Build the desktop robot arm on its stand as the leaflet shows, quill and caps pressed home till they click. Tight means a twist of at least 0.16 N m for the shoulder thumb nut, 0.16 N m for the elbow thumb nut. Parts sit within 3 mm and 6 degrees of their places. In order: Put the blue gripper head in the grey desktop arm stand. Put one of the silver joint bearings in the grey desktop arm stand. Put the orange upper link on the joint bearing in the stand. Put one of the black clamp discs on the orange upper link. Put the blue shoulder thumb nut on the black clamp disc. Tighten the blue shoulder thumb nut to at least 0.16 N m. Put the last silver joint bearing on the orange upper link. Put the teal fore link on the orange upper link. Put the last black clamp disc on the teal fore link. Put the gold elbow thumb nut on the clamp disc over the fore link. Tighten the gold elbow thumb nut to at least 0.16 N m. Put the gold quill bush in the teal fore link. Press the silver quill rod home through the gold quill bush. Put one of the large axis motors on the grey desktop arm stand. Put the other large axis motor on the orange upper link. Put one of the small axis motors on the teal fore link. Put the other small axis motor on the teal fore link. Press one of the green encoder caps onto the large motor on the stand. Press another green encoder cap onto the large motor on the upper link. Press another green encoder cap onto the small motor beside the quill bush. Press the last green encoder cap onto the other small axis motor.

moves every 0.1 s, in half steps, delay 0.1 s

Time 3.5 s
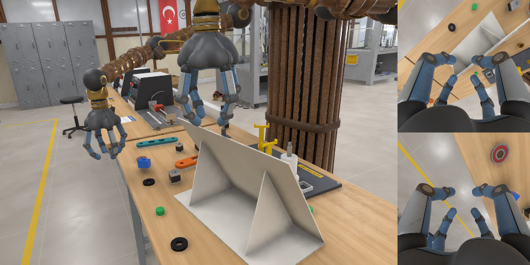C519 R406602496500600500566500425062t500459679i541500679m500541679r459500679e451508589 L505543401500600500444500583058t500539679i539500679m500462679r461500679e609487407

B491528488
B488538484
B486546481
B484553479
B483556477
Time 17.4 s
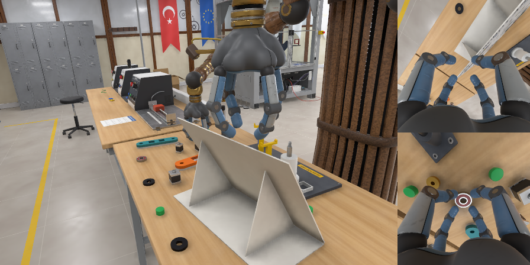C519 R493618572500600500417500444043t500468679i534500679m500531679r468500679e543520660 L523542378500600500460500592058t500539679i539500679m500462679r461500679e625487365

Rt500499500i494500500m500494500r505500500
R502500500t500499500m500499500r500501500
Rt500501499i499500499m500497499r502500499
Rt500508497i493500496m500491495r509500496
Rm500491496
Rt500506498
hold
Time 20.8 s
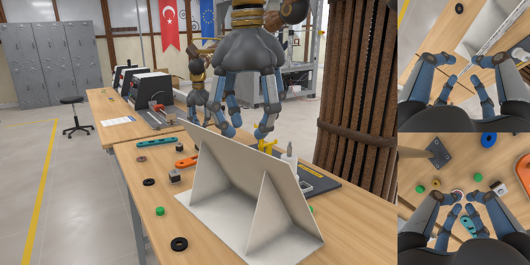C519 R498601565500600500417500444018t500480679i520500679m500518679r481500679e539514660 L523542378500600500460500592058t500539679i539500679m500462679r461500679e625487365

R502498500t500505500i494500500m500494500r505500500
Rt500505500i494500500m500494500r505500500
Rt500505500i494500500m500494500r506500500
Rt500505500i493500499m500494499r506500499
Rt500502500i497500499m500499499r502500499
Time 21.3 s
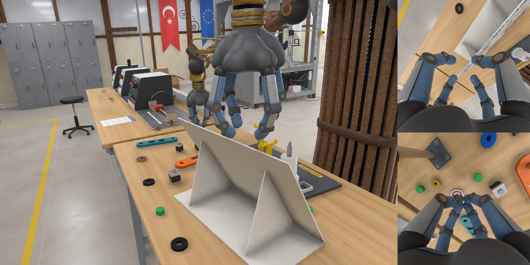C519 R498601565500600500417500444005t500487679i513500680m500511680r487500680e539514660 L523542378500600500460500592058t500539679i539500679m500462679r461500679e625487365

R499502508t500494499i506500498m500507498r494500498
R493508519t500488499i513500499m500513498r489500498
R487518528t500484500i516500499m500517499r484500499
R484526532t500483500i519500500m500519501r481500501
R488526524t500483500i519500500m500519501r481500501
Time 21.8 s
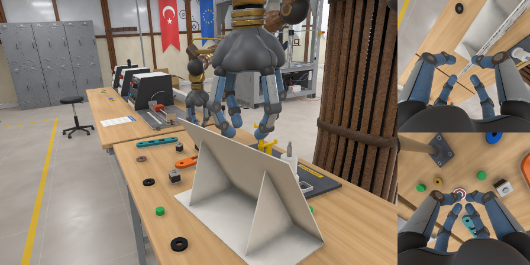C519 R496603569500600500417500445024t500477679i522500679m500521678r479500678e541514661 L523542378500600500460500592058t500539679i539500679m500462679r461500679e625487365

R494524513
R499514504t500493500m500508500
R502504500
hold
hold
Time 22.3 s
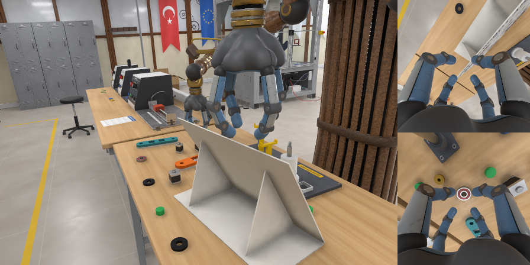C519 R494608572500600500417500444061t500460679i541500679m500540679r460500679e543516662 L523542378500600500460500592058t500539679i539500679m500462679r461500679e625487365

R502518500t500502500i498500500m500498500r502500500
R500538500t500505500i495500500m500495500r505500500
R500540500t500505500i495500500m500495500r505500500
R502530500t500505500i494500500m500495500r506500500e496512489
R502520500t500505500i494500500m500494500r506500500
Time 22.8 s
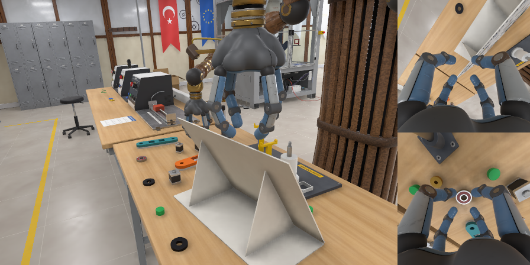C519 R494615572500600500417500444053t500463679i537500679m500537679r463500679e543519661 L523542378500600500460500592058t500539679i539500679m500462679r461500679e625487365

R502512500t500505500i494500500m500495500r506500500
R502506498t500505500i494500500m500494500r506500500
Rt500503500i494500500m500494500r506500500
Rt500500499i500500499m500494500r501500500
Rt500506497i491500496m500492496r509500496
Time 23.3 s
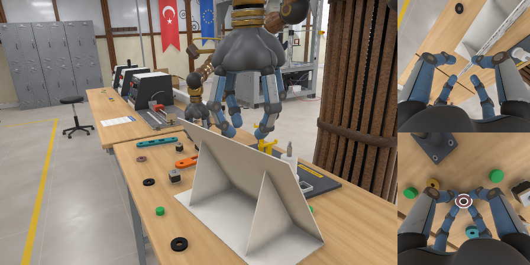C519 R494618572500600500417500444041t500469680i531500680m500530680r470500680e543520660 L523542378500600500460500592058t500539679i539500679m500462679r461500679e625487365

Rt500517492i476500488m500478488r524500487
Rt500525487i466500480m500468479r534501479
Rt500521489i470500483m500473484r530501483
Rt500513492i476501486m500479487r523501486
Rt500514493i475501486m500478487r524501486
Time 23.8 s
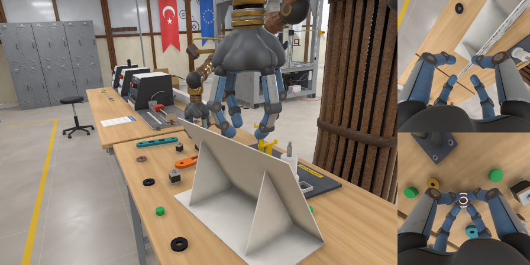C519 R493618572500600500417500445027t500476676i526499677m500523677r476499677e543520660 L523542378500600500460500592058t500539679i539500679m500462679r461500679e625487365

Rt500515492i474501485m500477486r525501485
Rt500516491i473501484m500476485r526501484
Ri471501483m500475484r527501483
Rt500517490i470501482m500474483r528501482
R504504503i469501481m500473482r529500481
R504500501t500518489i468501480m500472482r530500481
R504484499t500519489m500471481r531500480
R508464491t500520488i467502478m499470480r532500479
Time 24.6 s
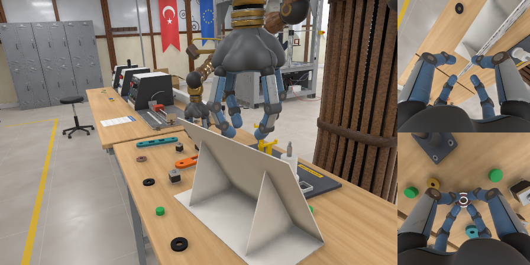C519 R494617572500600500417500445027t500476676i526497678m502523676r476501677e543520660 L523543378500600500460500592058t500539679i539500679m500462679r461500679e625487365

R518452469i466503477m497470479r532499478
R531452442e466492472
R540458422e457500458
R544462412e453510445
R547466409e452514437
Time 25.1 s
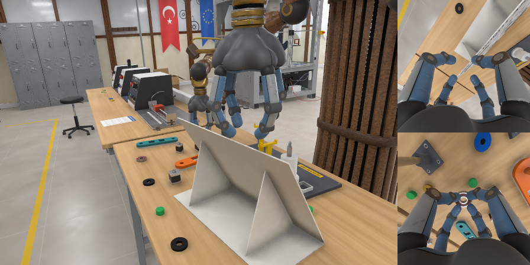C519 R500606558500600500417500445026t500476676i526497678m503523676r476501677e537518656 L523542378500600500460500592058t500539679i539500679m500462679r461500679e625487365

R549468409e453514433
R548468411e454516427
R548470411e455516423
R547470409e456514417
R547468409e457512411
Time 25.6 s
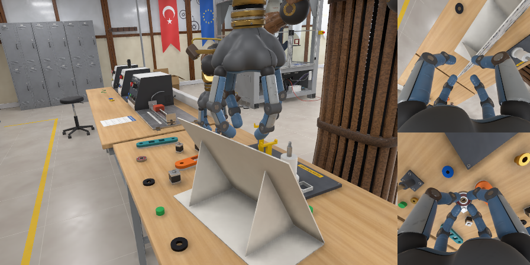C519 R512597532500600500417500445026t500476676i526497678m503523676r476501677e525522638 L523542378500600500460500592058t500539679i539500679m500462679r461500679e625487365

R548468411e461510408
R548468411e466510405
R550468411e469506401
R550468413e473504400
R552468416e477502398
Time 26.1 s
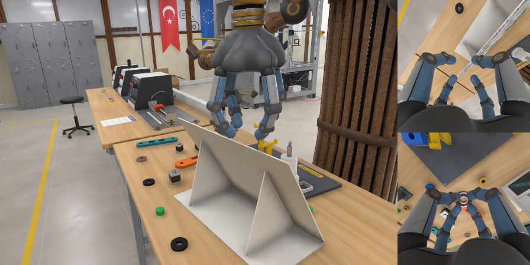C519 R525588507500600500417500445026t500476676i526497678m503523676r476501677e514524612 L523543378500600500460500592058t500539679i539500679m500462679r461500679e626487365

R555470418e483500400
R559470419e488498398
R563468422e484476398
R568468427e482456397
R571466429e491464401
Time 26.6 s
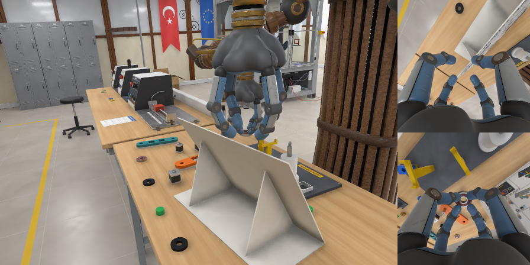C519 R540580483499600501417500445026t500476676i526497678m503523676r476501677e508522584 L523543378500600500460500592058t500539679i539500679m500462679r461500679e626487365

R577468434e505486403
R580470441e514498407
R581476443e516490407
R580484447e510460410
R570500458e511464425
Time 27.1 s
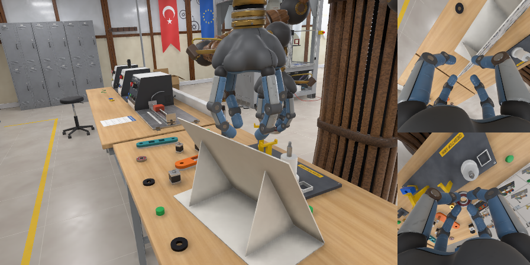C519 R561573465500600501417500445026t500476676i526497678m503523676r476501677e509516556 L523543378500600500460500592058t500539679i539500679m500462679r461500679e626487365

R553514467
R529526483
R513528496
R504518503
hold
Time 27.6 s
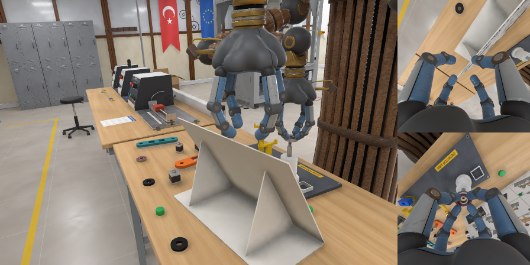C519 R571578458500600501417500445026t500476676i526497678m503523676r476501677e512514543 L523543378500600500460500592058t500539679i539500679m500462679r461500679e625487365

hold
hold
hold
hold
R499498506
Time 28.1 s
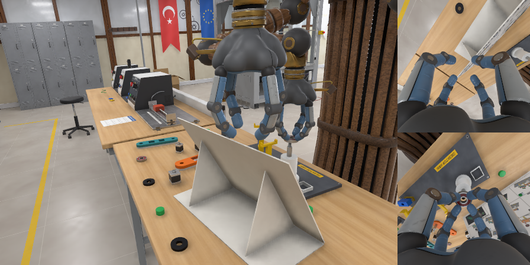C519 R571578458500600500417500444026t500476676i526497678m503523676r476501677e512514543 L523543378500600500460500592058t500539679i539500679m500462679r461500679e625487365

hold
hold
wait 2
R500500502498500498500
R496502501
R497506504498500500500
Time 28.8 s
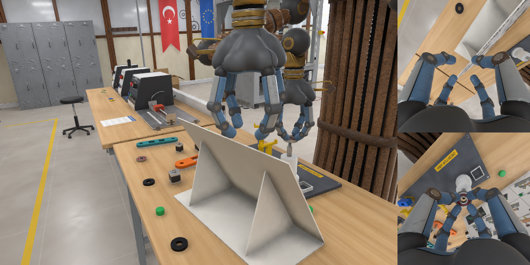C519 R571578458500600500417500444026t500476676i526497678m503523676r476501677e512515544 L523543378500600500460500592058t500539679i539500679m500462679r461500679e625487365

R501508504
R502510502
R502510502
R502510502
R502508502
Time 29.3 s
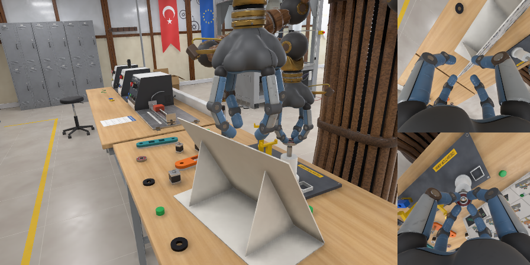C519 R570581458501600499417500444026t500476676i526497678m503523676r476501677e512517545 L523543378500600500460500592058t500539679i539500679m500462679r461500679e625487365

R501508504
R501510504
R500510502e500500502
R500508502e500500500
R502508502e500502502
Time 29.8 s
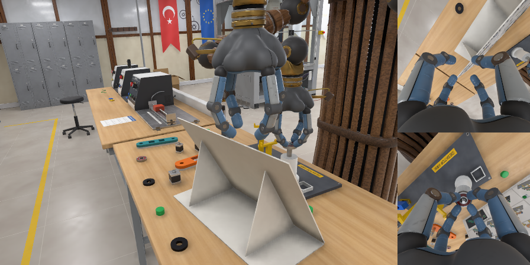C519 R570584458501600499417500444026t500476676i526497678m503523676r476501677e513518546 L523542378500600500460500592058t500539679i539500679m500462679r461500679e625487365

R502510502
R502510502
R501510504
R501510504
R502510502
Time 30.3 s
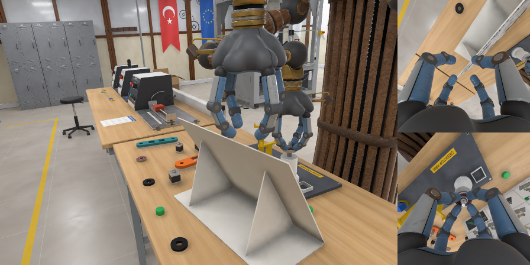C519 R570587458501600499417500444026t500476676i526497678m503523676r476501677e513519546 L523543378500600500460500592058t500539679i539500679m500462679r461500679e625487365

R500508502
R502508502
R502510502
R502510502
R502508502
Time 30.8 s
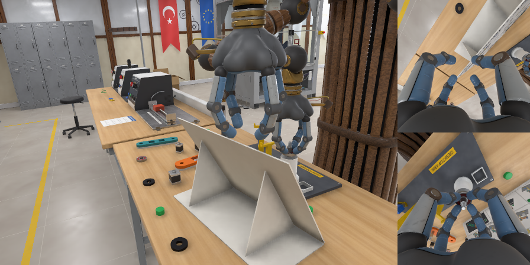C519 R570591458501600499417500444026t500476676i526497678m503523676r476501677e514521546 L523543378500600500460500592058t500539679i539500679m500462679r461500679e625487365

R502508502
hold
hold
Ri467503478m497470480r531498479
Rt500507494i481503487m497485489r517498488
R499498504t500482501i512503499m497515500r486498500
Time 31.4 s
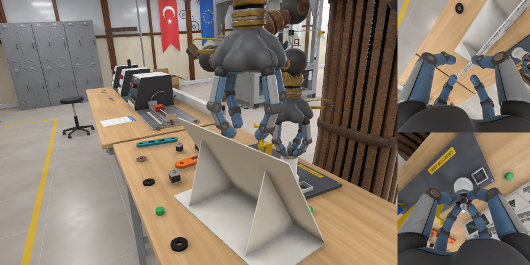C519 R570592458501600499417500444026t500476676i526497678m503523676r476501677e514522546 L523543378500600500460500592058t500539679i539500679m500462679r461500679e625487365

R499494504t500466503i531503502m497536503r469499503
R501476504t500466504i537503503m498541504r463499503
R499456504t500477501i529501502r470500502e491476496
R488440510t500490500i513500500m500513500r485500500e483466503
R473436517e479464517
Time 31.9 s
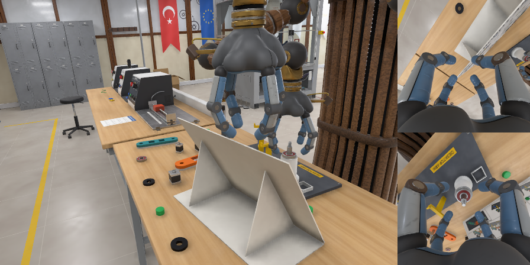C519 R570586458501600499417500444102t500440679i561500679m500561679r440500679e513519546 L523543378500600500460500592058t500539679i539500679m500462679r461500679e625487365

R454450528500502498500
R436472537
R423496547502502500500
R416514550502504502500e480496576
R414526550502506500500e484498578
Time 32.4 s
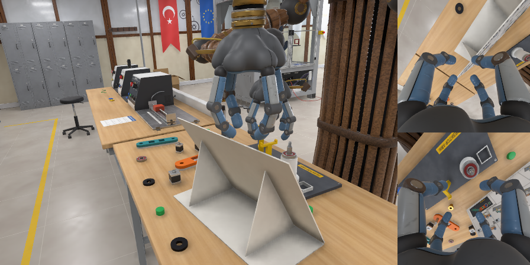C519 R554578468501600499416500446106t500437679i563500679m500563679r437500679e507514559 L523543378500600500460500592058t500539679i539500679m500462679r461500679e625487365

R416530548502508500500
R418530548500512502500
R418530550500516502500
R416530550502520500500e501506565
R416530548502526500500e502502559
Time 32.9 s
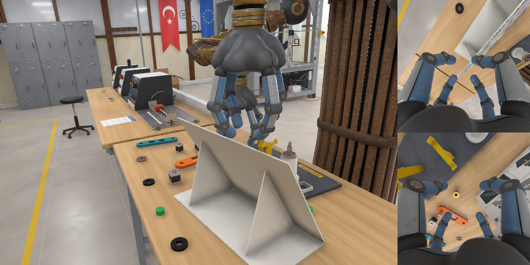C519 R530587481501600499410500455106t500437679i562500679m500563679r437500679e505515581 L523543378500600500460500592058t500539679i539500679m500462679r461500679e626487365

R419530547500530502500
R423530547500534502500
R423530547500538502500
R423528545500538502500e511514541
R423528545500540502500e510510536
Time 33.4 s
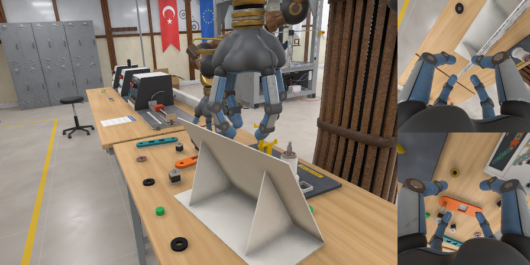C519 R508595494500600500401500486106t500437679i562500679m500563679r437500679e508519598 L523543378500600500460500592058t500539679i539500679m500462679r461500679e626487365

R425530546500540500500e513516531
R434534541500536500500e514520523
R445536533500530502500e512518514
R466536522500520502500
R484530511500510502500
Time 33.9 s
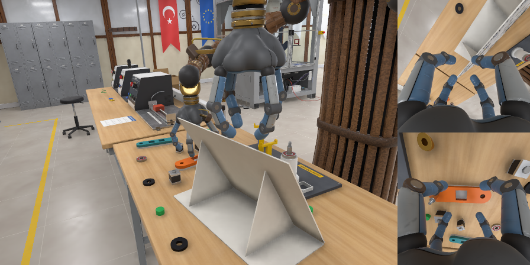C519 R490605505501600500402501519106t500437679i562500679m500563679r437500679e512523607 L523543378500600500460500592058t500539679i539500679m500462679r461500679e626487365

R495516505
hold
hold
R504518501t500503500i497500500m500498500r503500500
R504538499t500505500i495500500m500495500r505500500
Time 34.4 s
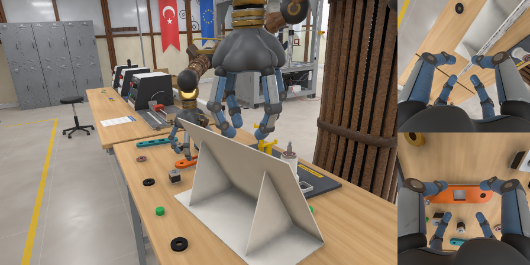C519 R488609506500600500402500522106t500437679i562500679m500563679r437500679e513525607 L523542378500600500460500592058t500539679i539500679m500462679r461500679e626487365

R504540499t500505500
R502532500t500505500i495500500m500495500r505500500e502510488
R502522502t500505500i495500500m500495500r505500500
R502512502t500505500i495500500m500495500r505500500
Rt500505500i495500500m500495500r505500500
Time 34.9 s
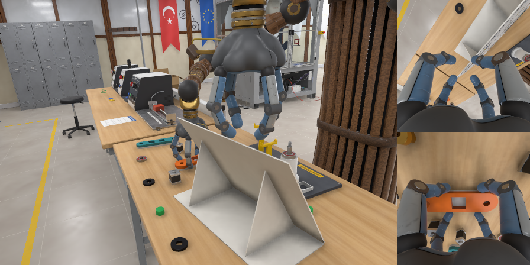C519 R489618505500600500402500521091t500445679i555500679m500556679r444500679e514529606 L523543378500600500460500592058t500539679i539500679m500462679r461500679e626487365

Rt500505500i495500500m500495500r505500500
R502500502t500505500i495500500m500496500r505500500
Rt500499500i495500500m500496500r500500499
Rt500502499i496500499r504500499
Rt500506498i493500498m501492498r509499498
R502498502t500510497i489501496m501489497r513499497 L497492504
R502496502 L491484505500502500500
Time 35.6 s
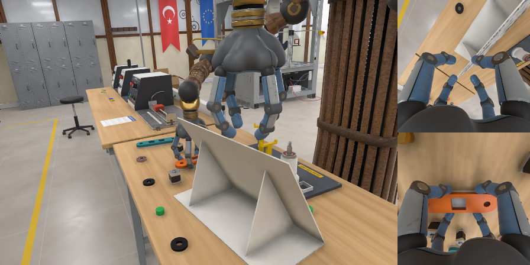C519 R489618505500600500402500521081t500450679i550499679m499551679r449500679e515530606 L523542378500600500460500592058t500539679i539500679m500462679r461500679e626487365

R504484501500498500500t500508498 L472486509500504500500
R506466499m501489497 L451502516500506500500
R521452494500490500500r511498497 L431522520500508500500
R546442484500476500500i491502498r511497497e482470489 L421538523498510500500e416508536
R564440473500466500500 L417546522498510502500e418512540
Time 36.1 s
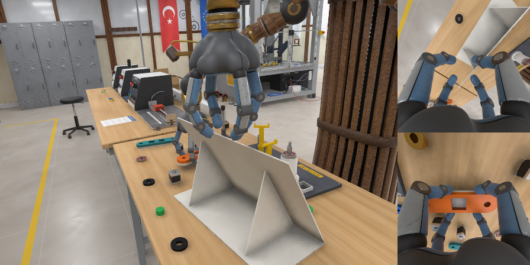C519 R493611504500600500401500515079t500451678i548499678m499550678r450501678e514528606 L510544381501600501465500594058t500539679i539500679m500462679r461500679e615487369

R577446469502460500500 L421552521498510502500e419516545
R583452468502458500500 L428560518500510502500e429526546
R583454466500456498500 L436570515499508504500e435532545
R583454468500456498500 L449582515497506504500e446538543
R583454466500458498500 L459588513497506504500e450542542
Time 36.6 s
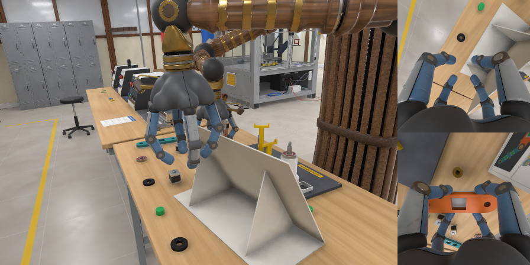C519 R513597494499600500403499476079t500451678i549499678m499550678r450501678e508519600 L489562386501600501473499596058t500539679i539500679m500462679r461500679e595491380

R583454466500458498500 L468592509e460544540
R583454468500458498500i491503497m503490497r511496497 L477596506e465546538
R583454468500458500500 L487598506498502502500e473550538
R583454466500458500500 L493598505e477548537
R583454466502456498500 L498594502e482542533
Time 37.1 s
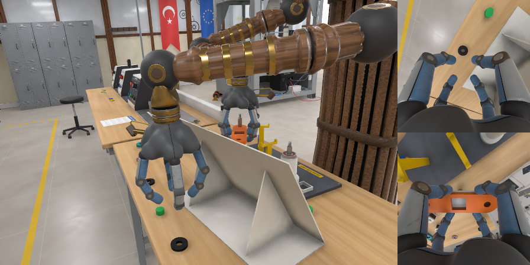C519 R536585485499600499421499439079t500451678i548499678m499550678r450501678e504513586 L482588388501600500476500597058t500539679i539500679m500462679r461500679e586503391

R581454468502456498500 L500588502
R583458466500458498500 L502570500
R583464466500458498500 L504548503
R574476471500462500500i491504498r511495497 L504526503
R561496478500468500500 L502510502
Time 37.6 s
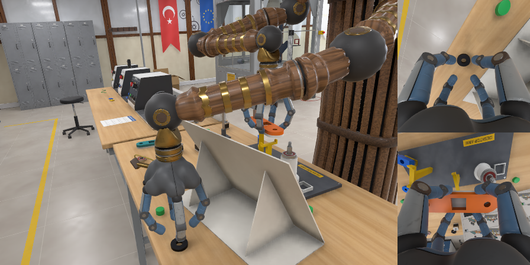C519 R558574474499600500452500412079t500451678i548499678m499550678r450501678e504507565 L481607388501600500476500597058t500539679i539500679m500462679r461500679e583513397

R543514487500478498500e508504469
R521526496e506510487
R506522501498498500500 L503496505
hold
R502498502500500500500
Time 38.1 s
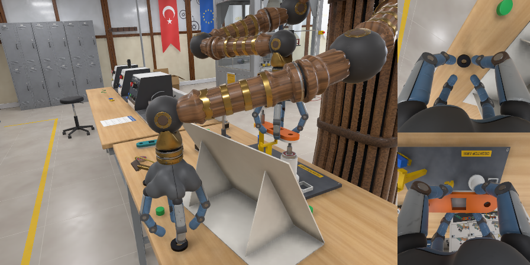C519 R565579471500600500464499407079t500451679i549499678m499550678r450500678e506508556 L481608388500600500476500597058t500539679i539500679m500462679r461500679e583514398

hold
hold
L502498502
hold
R499500504
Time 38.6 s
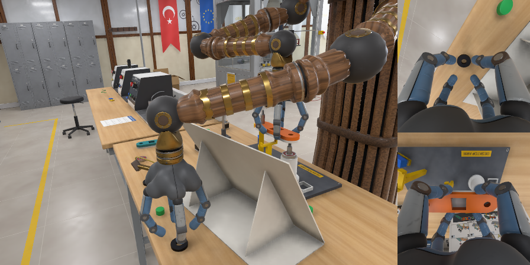C519 R565579471500600500464500407079t500451679i549499678m499550678r450500678e506508556 L481608388500600500476500597058t500539679i539500679m500462679r461500679e583514397

R500502502502500500500
R502504502i491505498m504490498r511494497
R502506502
R500508502
R502508502
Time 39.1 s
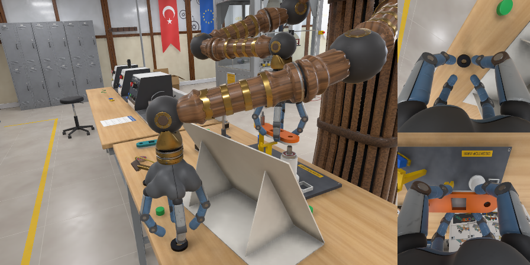C519 R565581471500600501464501407079t500451679i549500679m499550679r450500678e506509556 L481608388500600500476500597058t500539679i539500679m500462679r461500679e583514398

R501508504
R501508504
R502508502
R502508502
R502508502m505490497
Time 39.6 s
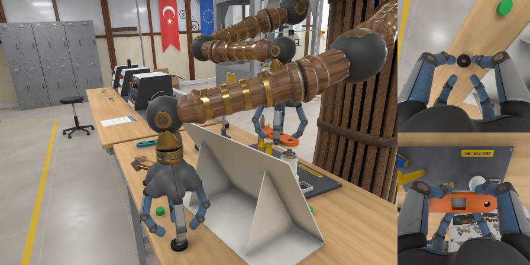C519 R565584471500600501464501407079t500451679i549500679m499550679r450500678e507511556 L481608388500600500476500597058t500539679i539500679m500462679r461500679e583514398

R501508504
R500510502
R502494502
R502486502
hold
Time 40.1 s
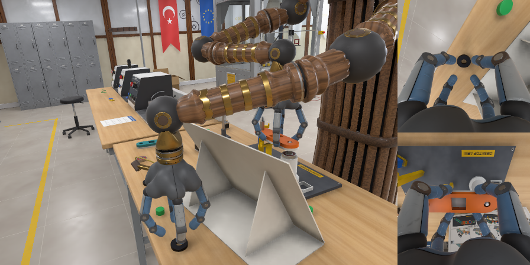C519 R565585471500600501464500407079t500450679i549499679m499549678r450500679e507512556 L481608388500600500476500597058t500539679i539500679m500462679r461500679e583514398

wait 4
R500498500
R500498500502498502500
R500498500
R502498500500500500500
R504500501
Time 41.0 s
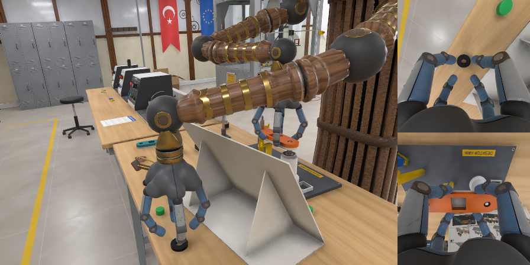C519 R565585471499600501465501406079t500450679i549499679m499549678r450500679e507511555 L481608388500600500476500597058t500539679i539500679m500462679r461500679e583514398

R504500503
R503498505
hold
R499498504
hold
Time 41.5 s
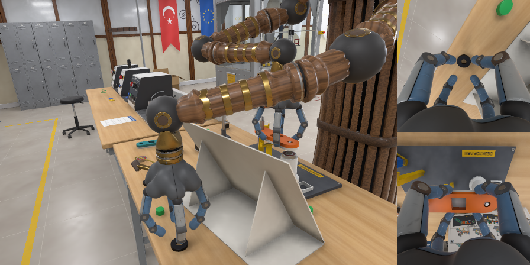C519 R565585471500600501465501406079t500450679i549499679m499549678r450500679e507512556 L481608388500600500476500597058t500539679i539500679m500462679r461500679e583514398

R500498502
R500498500t499508498m506491497r511494497
hold
hold
R502500502
R502504502
